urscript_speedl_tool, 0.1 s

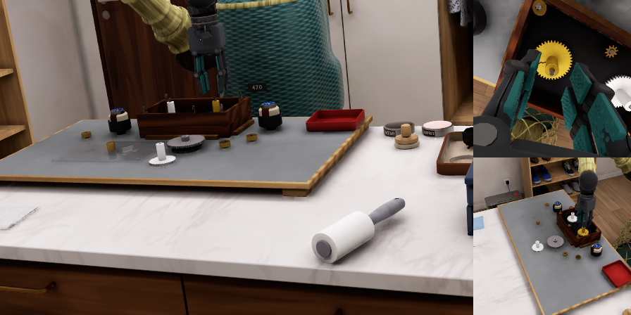R -109 394 1919, 0 100 -1, -97 0 25, 36. Camera 540, -4 29 96, 99 13 0

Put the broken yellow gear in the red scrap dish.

speedl(in_tool([0.000, 0.001, 0.078, 0.00, 0.00, 0.00]), a=5)
rq_move(173)
